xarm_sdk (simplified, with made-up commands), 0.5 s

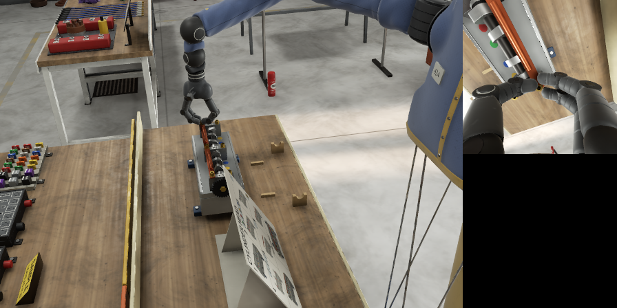R 746 -613 177, 0 0 -100, 86 -51 0, 2, tips 0 -15 160, 15 5 157, -15 14 161. Base. Camera 873 1090 1081, -12 -84 -52, -98 17 -5
arm.set_servo_cartesian([746.1, -612.9, 176.6, 179.8, 0.1, 59.0])
arm.set_gripper_position(14)
arm.move_thumb(0.0, -15.4, 159.8)
arm.move_index(15.2, 4.8, 157.4)
arm.move_middle(-15.2, 14.3, 160.8)
base.move(0.0, 0.0, 0.0)

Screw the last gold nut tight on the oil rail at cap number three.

arm.set_servo_cartesian([738.2, -612.0, 175.2, 179.9, 0.2, 114.9])
arm.set_gripper_position(63)
arm.move_thumb(0.0, -18.4, 158.8)
arm.move_index(15.2, 14.8, 159.0)
arm.move_middle(-15.2, 17.3, 160.8)
